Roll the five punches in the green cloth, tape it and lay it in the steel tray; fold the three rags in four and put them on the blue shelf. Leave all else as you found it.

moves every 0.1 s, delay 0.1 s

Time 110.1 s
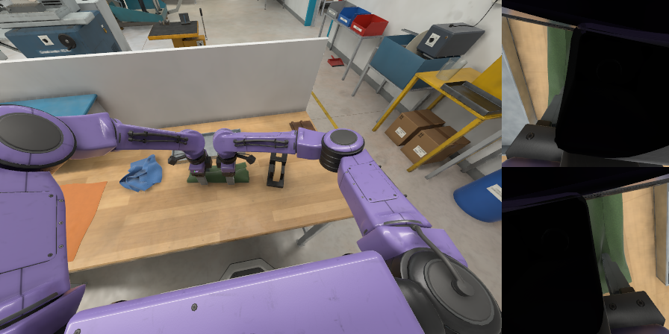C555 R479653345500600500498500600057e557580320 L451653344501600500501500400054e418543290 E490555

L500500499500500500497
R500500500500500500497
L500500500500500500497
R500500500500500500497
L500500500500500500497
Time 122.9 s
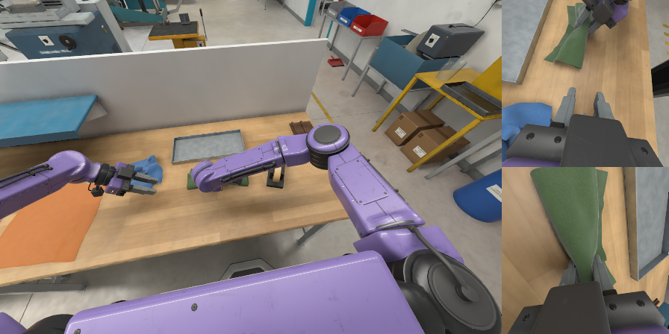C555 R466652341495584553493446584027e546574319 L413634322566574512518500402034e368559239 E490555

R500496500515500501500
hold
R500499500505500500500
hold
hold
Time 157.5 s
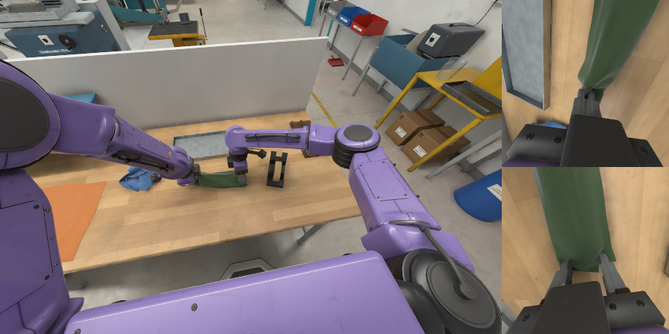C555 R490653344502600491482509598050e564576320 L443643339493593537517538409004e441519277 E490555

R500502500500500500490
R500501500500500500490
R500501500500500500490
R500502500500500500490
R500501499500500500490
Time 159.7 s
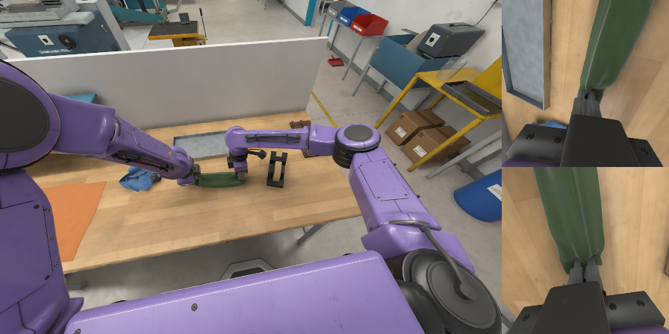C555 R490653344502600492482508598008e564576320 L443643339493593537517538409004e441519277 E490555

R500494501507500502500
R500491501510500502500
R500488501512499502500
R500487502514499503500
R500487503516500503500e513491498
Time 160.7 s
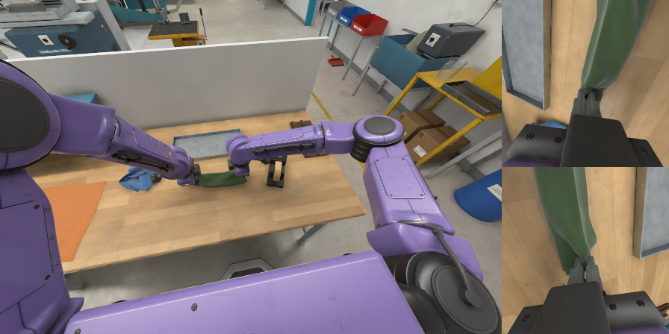C555 R489644346494595531482468593008e572569319 L443643339493593537517538409004e442519277 E490555

R500493502509500502500
hold
hold
hold
hold
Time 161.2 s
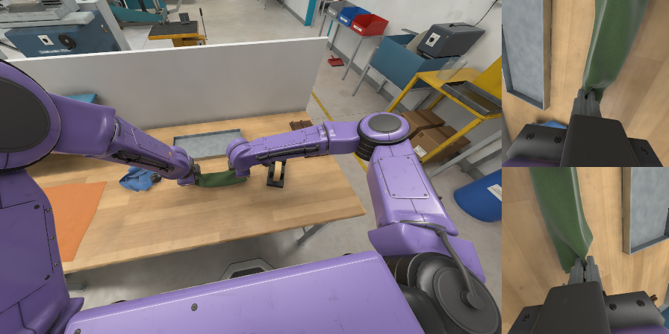C555 R490643347493593536483463591007e573568319 L443643339493593537517538409004e442519277 E490555

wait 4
Le493500500
Le485501501
Le477502501
R499498501501500500500 L500498500502500500500e486500500
R499496502503500500500 L500496501504500501500e505498498
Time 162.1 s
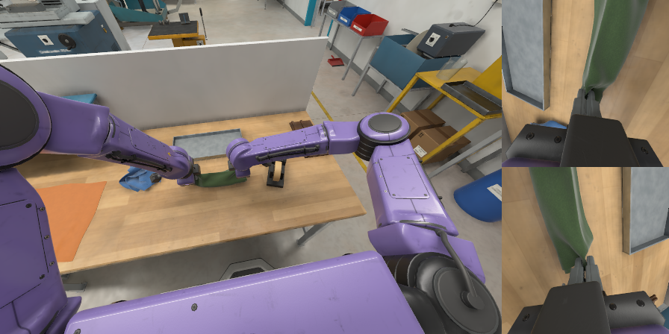C555 R489643347493593536483463591007e573568319 L443643339493593537517538409004e436519277 E490555

R499493502506500501500 L499495498505500502500e509496496
R500491501509500501500 L500493498507500502500e498495495
R501491499511500501500 L501493496509500502500e479498496
R500493496511500502500 L502493495512500502500e464501497
R500496493511500502500 L502495494512500502500e459505499
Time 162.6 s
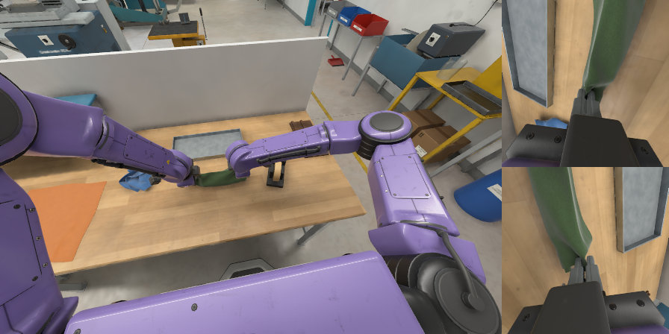C555 R489641347492589545483454587007e573566319 L442641338491589544516545412004e433518276 E490555

R501498491510500502500 L503496493512500501500e462507500
R502499490510500502500 L503497492511500501500
R503500489510500502500 L504498490511500501500
R503500489510500501500 L503499489510500502500
R502501488509500501500e500504501 L503500489510500502500
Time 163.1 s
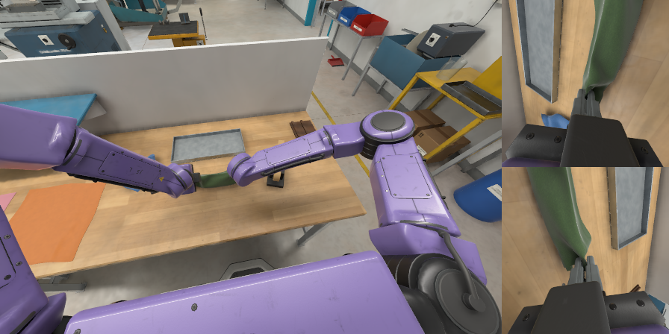C555 R490640343489581558485441579007e574566319 L443640334489581558515559420004e421521276 E490555

R501501488508500501500 L502501489509500501500
R502503488507500502500 L503502489509500501500
R502504488507500502500 L503503489508500501500
R502504489507500501500 L502504488507500501500
R502505489507500501500 L502504489507500501500
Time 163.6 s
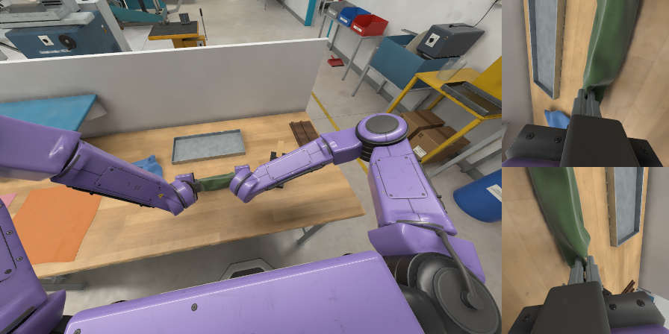C555 R491642339488574566486433573007e573569319 L444642330487574566514567427004e418526279 E490555

R502505490506500501500 L502505489506500501500
R502506489506500501500 L502505489506500501500
R502506490506500501500 L502505489506500501500
R502506489506500501500 L502506489507500501500
R502505490506500501500 L502506490507500501500
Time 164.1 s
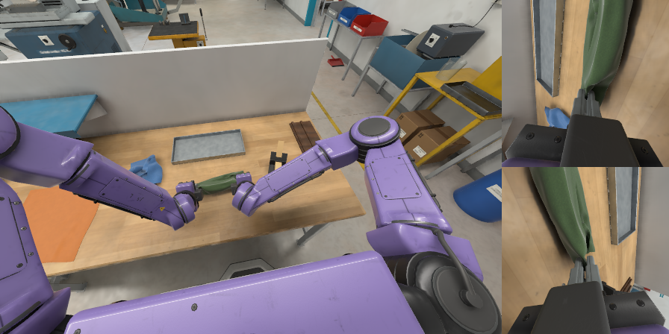C555 R492644335487569571487428568007e571571319 L445644326486569572513573433004e417531283 E490555

R502506490506500501500 L502507490506500501500e506515509
R501507490506500501500 L502507490506500501500e511513509
R501508490506500501500 L502508491505500501500e513513510
R501508491505500501500 L502508491505500501500
R502509492505500501500 L502509492505500501500
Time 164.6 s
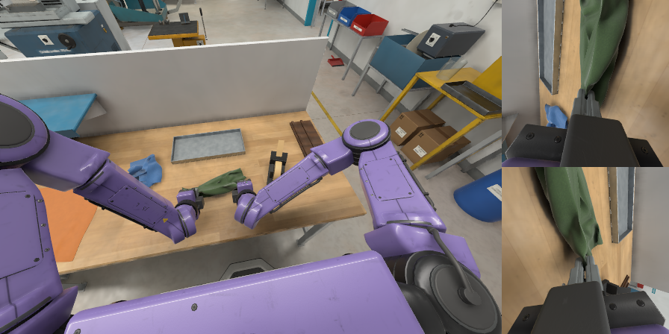C555 R492646331486562577488422561007e568574320 L446646322485562577512578439004e421535287 E490555

R501509492505500501500 L501509492505500501500
R501509493504500501500 L501508493505500501500
R501507495504500501500 L501507494
R501505496
L501502498
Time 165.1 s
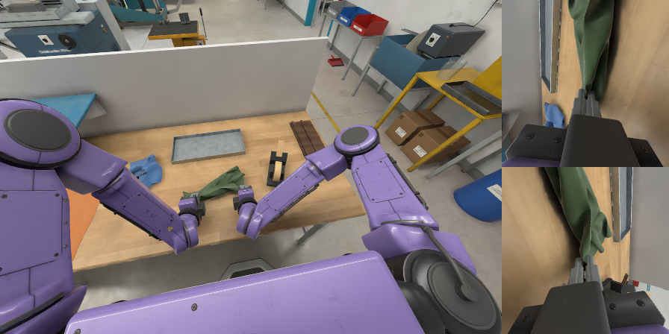C555 R493649329485558580489419557007e566578320 L446649320485558580511582443004e422542290 E490555

L500501498501500500500
L500500499
hold
hold
hold
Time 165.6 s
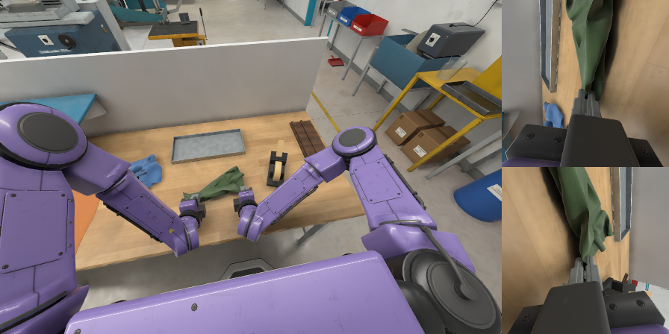C555 R493650328485557580489418556007e566578320 L446650320485557581511582444004e422542291 E490555

R500497501498500500500 L500499501499500500500
R499495503497500499500 L500497502498500500500
R499493506494500499500 L499495504496500500500
R498491508492500498500 L499493506495500499500
R498490509491500498500 L499493507495501499500
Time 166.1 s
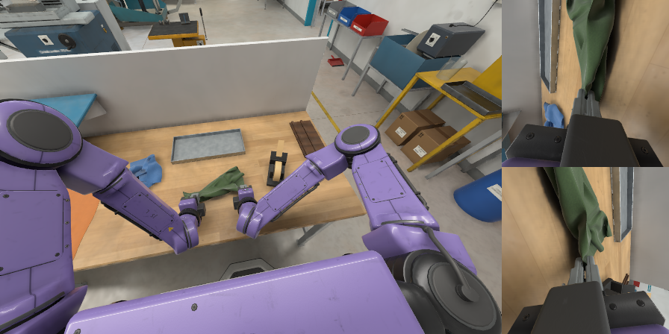C555 R492648330486562577488421561007e567575320 L446648321485560579511580441004e422539289 E490555

R498488510491500498500 L499492507494501499500
R498489509491500499500 L498492507494501499500
R498488509490500499500 L498492507494500499500
R498489510490500499500 L499492507494500499500
R497489510490500498500 L499493508494500499500
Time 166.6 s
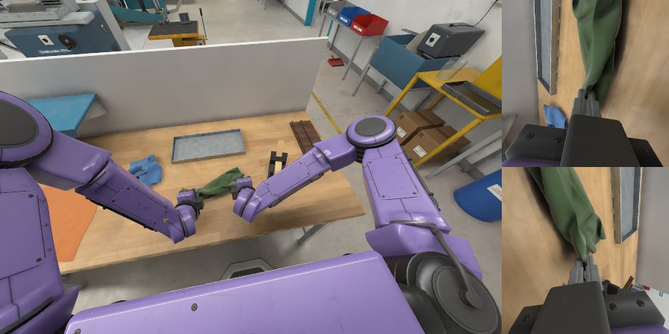C555 R492644334487571569487430570007e571569319 L445646324486566574512575435004e421532285 E490555

R497491511490500498500e507493498 L499493509494500499500
R497492512490499498500 L498494509494500499500
R497494513489499498500 L498495510494500499500
R496495514489498498500 L498496510495500499500
R496497514489498498500 L498497511495500499500
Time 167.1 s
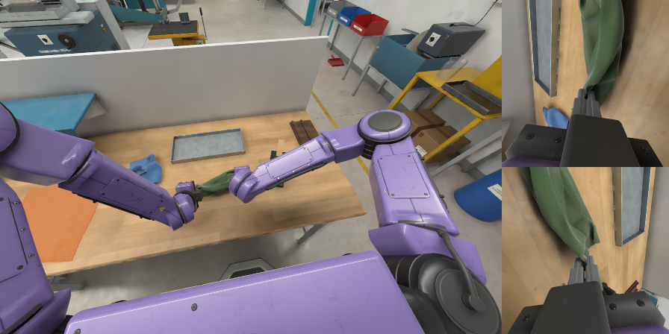C555 R490640339489581557484442580007e574565319 L445643328487572568513569429004e420526280 E490555

R496498514489498498500 L497498511495500499500
R496498514489498498500 L497498511495500499500
R496498514489498498500 L497498511495500499500
R497498514489498498500 L498498511495500499500
R496498514489498498500 L498498511495500499500
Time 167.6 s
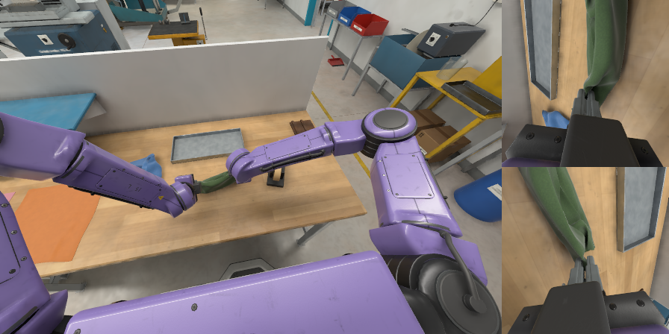C555 R489639344490589545480454586007e574564319 L444642332488576563513564425004e421524278 E490555

R497499515489498498500 L498498511495500499500
R496500514489498498500 L498498511495500499500
R497501514489498498500 L497499511495500499500
R496502514489498497500 L498500511495499499500
R497504514489497497500 L498500510496498499500
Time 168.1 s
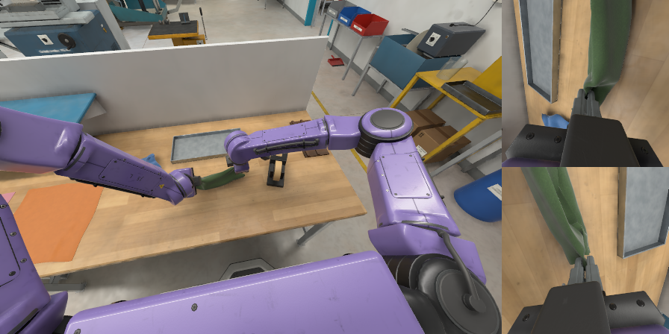C555 R488639349492595531476468592007e572565319 L443642336489581558514559421004e424522278 E490555

R497506513489497497500 L498501510496497499500
R497507513489497497500 L497501510496497499500
R497508511489498497500 L497502510496497499500e517498504
R497509511489498497500e484514502 L498502509496497499500
R497509511489498497500e482514502 L498503509496497499500
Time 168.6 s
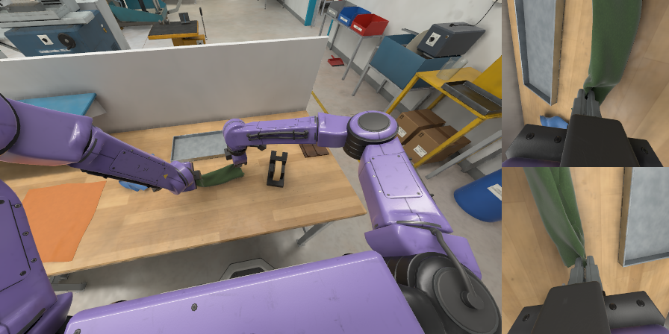C555 R486643354496599516472483595007e566568320 L442643340488584553518554418004e429522279 E490555

R497510512489497497500 L498503509496497499500
R497509511489497497500 L498503509496496499500
R497508509491498498500 L499502508
R498506506493499498500 L499501507498498499500
R499504504496499499500
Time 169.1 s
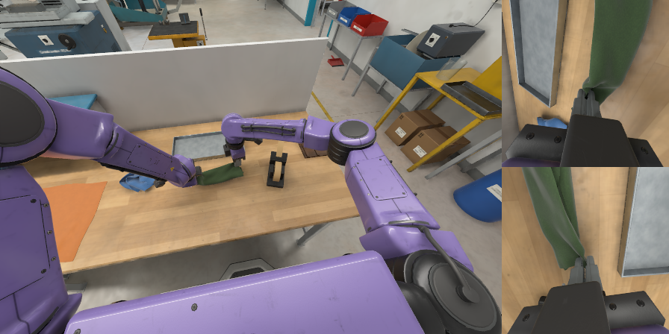C555 R485647358499600502469498595007e559574320 L441645343487586548522550416004e436523280 E490555

hold
hold
hold
hold
R498501501
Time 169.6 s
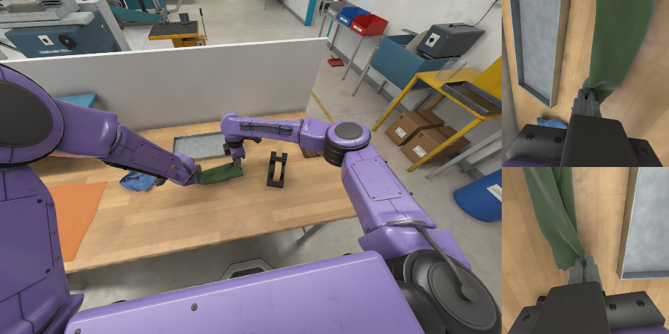C555 R485647359500600500468500595007e557574320 L441645344487587548523550416004e437523280 E490555

R496502501499499500500
R493503502499498500500
R491504502499497500500
R489505501500496500500
R489506501500495500500
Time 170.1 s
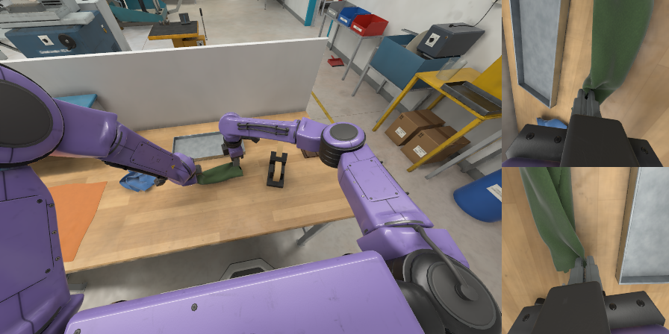C555 R482649359500600499465501594007e554575320 L441645344487587548523550416004e437523280 E490555

R489506500500495500500
R489506499500495500500
R490506498500496500500
R492505498501497500500
R496503499501498500500
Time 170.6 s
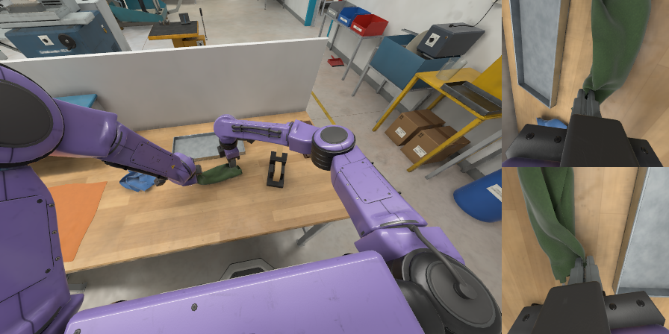C555 R478651359500600499460501592007e549577319 L441645344487587548523550416004e437523280 E490555

hold
hold
hold
R499501500500500500511
hold
hold
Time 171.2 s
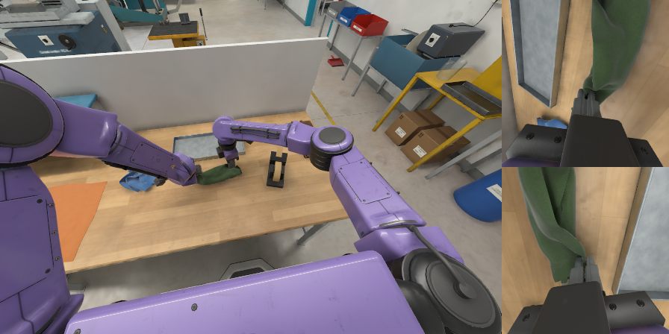C555 R478651359500600500459500591018e549577319 L441645344487587548523550416004e437523280 E490555

R500500500
hold
hold
R500495500
R500490500
R501484499e506495501
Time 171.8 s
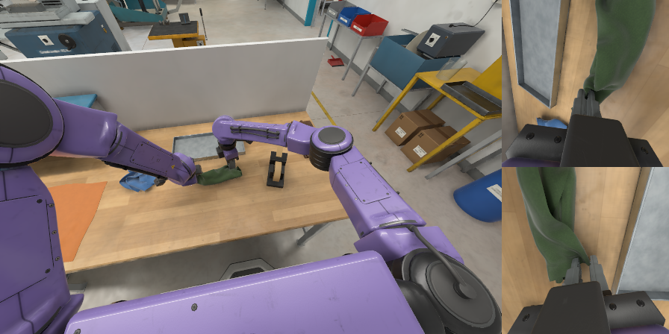C555 R478650359500600500459500591018e549577319 L441645344487587548523550416004e437523280 E490555

R504480498
R510482495500501500500
R516486493500503500500
R521492490499504500500
R523496489499505500500
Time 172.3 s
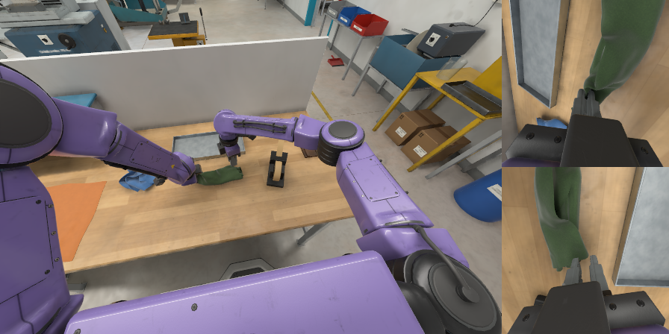C555 R482644357500600500461500592018e555573320 L441644344487587548523550416004e437522280 E490555

R521498490499504500500
R516499492500503500500
R510499495500502500500
hold
R502500499
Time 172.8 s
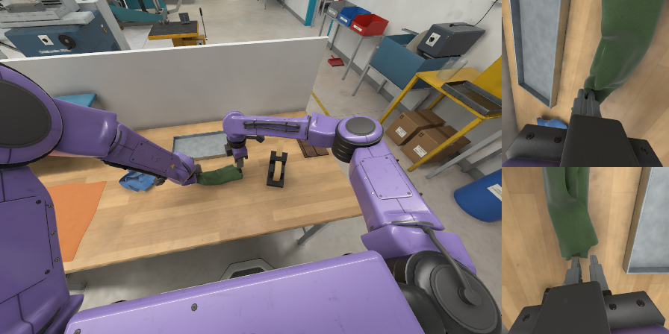C555 R488643354500600500465500594018e562570320 L441644344487587548523550416004e437522280 E490555

hold
hold
R500502499498502499518
R500504498497503499500
R499507498496503498500
R499509498
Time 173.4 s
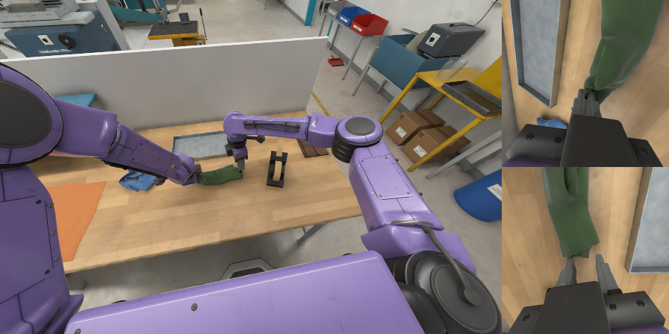C555 R488645354501600497467504594036e561571320 L441644344487587548523550416004e437522280 E490555

R499511498497501499500
R499511498497501499500
R499510499e494509500
R499508500e495507500
R499505500499500500500e497505500
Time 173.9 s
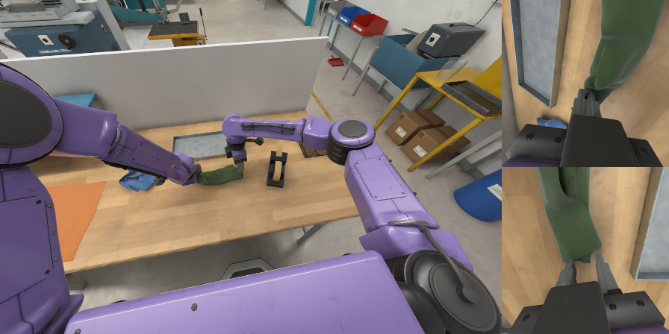C555 R487649354502600494468507595036e559574320 L441645344487587548523550416004e437522280 E490555

Re499502500
hold
R500500499
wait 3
R500502500
R500503500
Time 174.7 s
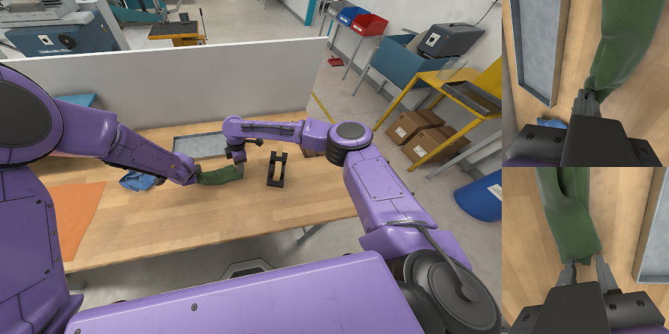C555 R487649354502600493468507595036e559574320 L441644344487587548523550416004e437522280 E490555

R500505500
R500506500
R500506499
R500506499
R500506499
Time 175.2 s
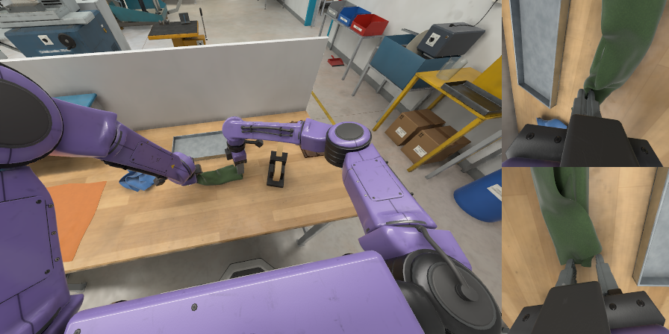C555 R487651353502600493468507595036e558575320 L441644344487587548523550416004e437522280 E490555

R500506500
hold
hold
R500501500
hold
